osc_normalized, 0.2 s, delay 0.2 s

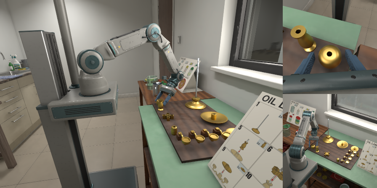R 450 140 38, -64 -30 -70, -43 90 0, 73. Base. Camera 224 -772 422, 10 94 -32, 99 -13 -6

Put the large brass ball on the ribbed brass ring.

[-0.002, -0.001, 0.000, 0.013, 0.004, 0.000, 0.41, 0.000, 0.000, 0.000]
